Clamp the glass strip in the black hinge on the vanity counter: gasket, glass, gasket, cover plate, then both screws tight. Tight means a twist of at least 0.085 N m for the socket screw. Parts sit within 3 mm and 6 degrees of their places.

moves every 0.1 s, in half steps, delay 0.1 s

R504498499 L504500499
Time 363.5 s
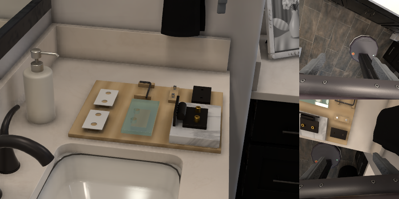C529 R546605574500600500481500598110e618520591 L602587396500600500481500598110e678509378

B503501504
R502498499 B511503513
B521507525
L494502494 B530511536
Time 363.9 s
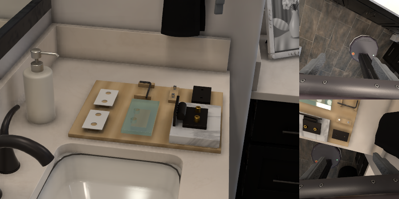C529 R542604570500600499478501598110e615520589 L603587393500600500478500598110e678509377

B537514545
B542515551
B545516554
B544516553
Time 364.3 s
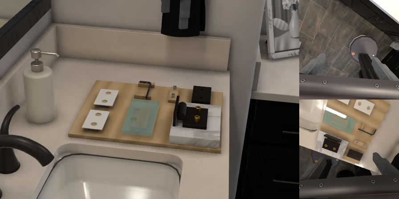C529 R514605539500600500464500593110e587520571 L600587373500600500465500593110e677509370

B540515550
B535513544
B528510535
B519506523
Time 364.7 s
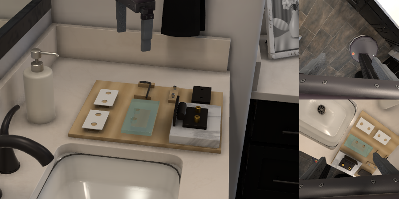C529 R492605505500600500451500587110e559520546 L602587353500600500451500587110e680509362

B509503511
hold
hold
hold
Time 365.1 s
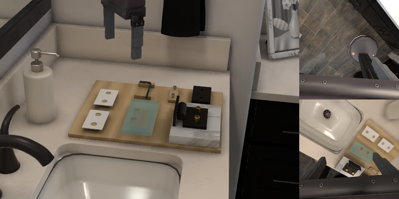C529 R489604498500600500448500586110e551520539 L604587350500600500448500586110e681509359

hold
hold
hold
hold
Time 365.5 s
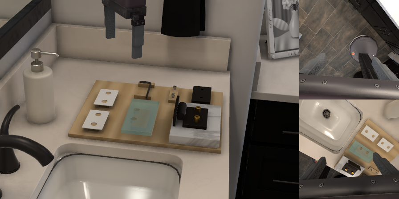C529 R489605498500600500448500586110e551520538 L603587350500600500448500586110e680509360

hold
hold
R499514509500506500494e496498493
R490532516500512500500e493498490
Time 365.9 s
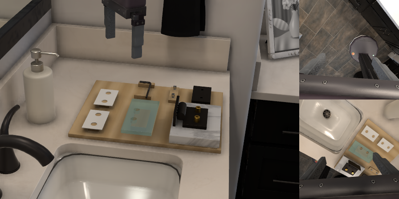C529 R489605498500600500449500586110e551520538 L603587350500600500448500586110e680509359

R483552524500520500500e485514499
R479568532500526500500
R477580539501530502500
R474584544501534502500
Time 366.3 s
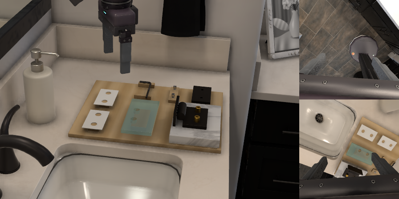C529 R484618504501600500464500593104e548524538 L603587350500600500448500586110e680509359

R474584544500534500500
R476584541501532502500
R475584540501532502500
R474580538499532503500
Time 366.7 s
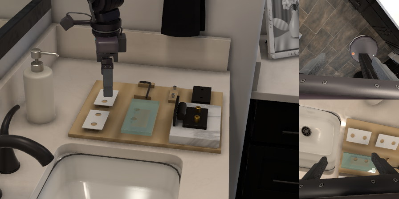C529 R478638514501600500489500599104e542534540 L603587350500600500448500586110e680509360

R479568532499528503500
R486554528501522502500
R489536518501516502500
R495522510500510500500
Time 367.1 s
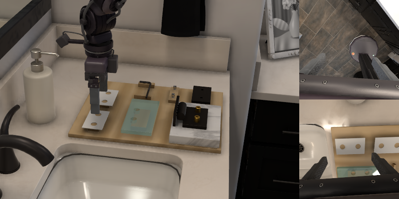C529 R473653521500600500509500600104e537543539 L603587350500600500448500586110e680509359

R499510504500504500500
R501504502501502502500
hold
hold
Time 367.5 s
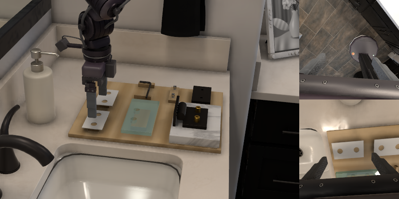C529 R472655522500600500513500599104e535545538 L603587350500600500448500586110e680509359

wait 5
R504496499
R506496498
R506496500
hold
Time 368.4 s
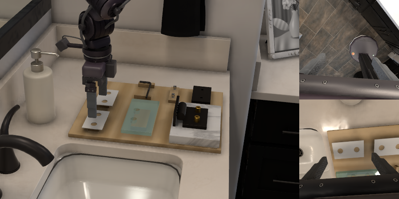C529 R472655522500600500513500599104e535545538 L603587350500600500448500586110e680509359

hold
R499512498
R497528499
R497534499
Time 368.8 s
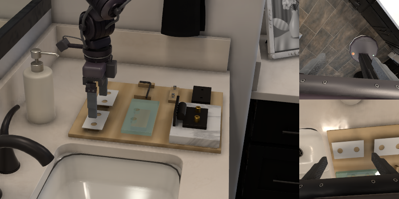C529 R472656522500600500513500599104e535546538 L603587350500600500448500586110e680509359

R499534498498502501500
R504526499
R504518501500500500500
R502510499
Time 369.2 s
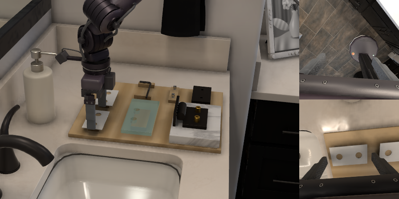C529 R472664522500600500514500599104e532549536 L603587350500600500448500586110e680509359

R504504499 L504500499
hold
hold
hold
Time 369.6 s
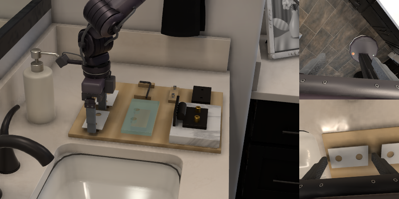C529 R472666522500600500514500599104e532550535 L603587350500600500448500586110e680509359

R502498499500500500482
hold
hold
hold
hold
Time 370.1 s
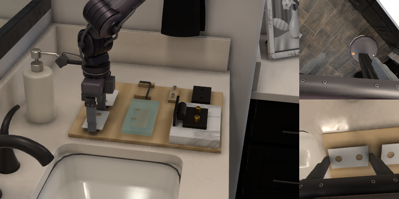C529 R471666522500600500514500599090e532550535 L603587350500600500448500586110e680509359

hold
R504486501
R504470501
R504452501
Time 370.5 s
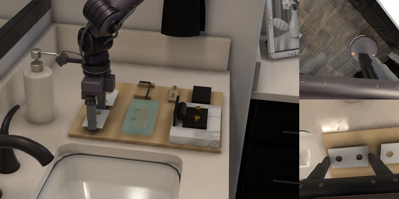C529 R472664522500600500514500599090e532550536 L603587350500600500448500586110e680509359

R504434501
R525430500e528464522
R559444502e545480549
R580464501e558508570
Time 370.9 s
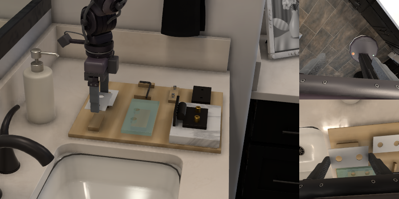C529 R475651522500600500514500599090e537544540 L603587350500600500448500586110e680509359

R582484501e552512557
R580498501e546494538
R584500500e547474527
R592500498e548458518
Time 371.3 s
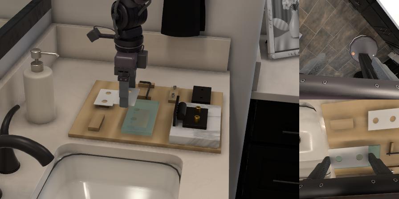C529 R493649522500600500513500599090e550544553 L603587350500600500448500586110e680509359

R602500499
R609500500500500500500
R604500502
R591502502
